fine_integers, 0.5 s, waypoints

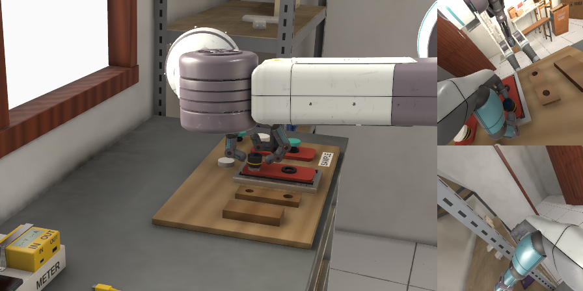R 467 -582 415, 65 -65 -39, -73 -68 -10, 119, tips 21 -14 152, 30 130 154, 6 130 155. L 525 -184 53, 1 1 -100, 100 -1 1, 22, tips 24 -28 133, 25 -88 135, 9 -54 93. Camera 485 1124 535, 9 -94 -32, -99 -11 4
46696,-58214,41468,21254,-10113,14665,11900,2138,-1357,15192,2994,12957,15361,578,13025,15452,52539,-18412,5254,-22276,-22150,-245,2249,2449,-2818,13314,2497,-8808,13500,872,-5407,9294

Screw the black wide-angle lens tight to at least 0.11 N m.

46674,-58197,41482,21245,-10111,14663,11900,2124,-1353,15192,2996,12954,15362,572,13023,15453,52917,-18328,5267,-8848,-30226,6,2238,2476,-2882,13281,2497,-8814,13495,873,-5410,9322
